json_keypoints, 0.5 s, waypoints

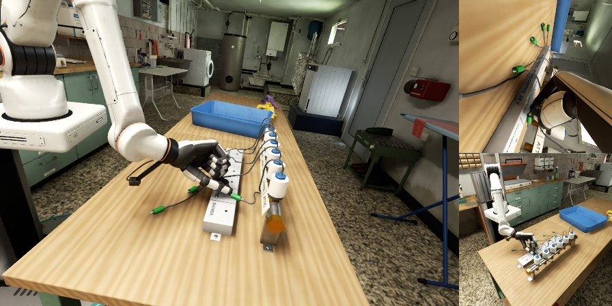R 655 -180 56, 80 -27 -53, 30 95 -3, 0, tips 19 60 174, 24 74 177, 9 62 93, -14 60 83, -31 58 75. Base. Camera 577 -721 421, 12 90 -42, 99 -7 12
{"arm": {"points": [558.7, -147.1, 119.7, 651.8, -189.2, 55.9, 657.9, -170.2, 55.4], "thumb": [19.2, 60.2, 174.0], "index": [24.0, 74.2, 176.8], "middle": [8.9, 62.4, 93.0], "ring": [-14.2, 59.6, 82.9], "little": [-30.7, 57.9, 75.2]}, "base": [0.0, 0.0, 0.000]}

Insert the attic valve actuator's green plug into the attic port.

{"arm": {"points": [558.4, -147.3, 122.8, 651.3, -189.7, 59.0, 657.6, -170.2, 58.4], "thumb": [25.5, 95.7, 159.7], "index": [30.2, 38.3, 160.8], "middle": [8.8, 61.5, 100.6], "ring": [-14.3, 57.3, 89.3], "little": [-29.4, 56.5, 81.1]}, "base": [-0.1, 0.0, 0.000]}
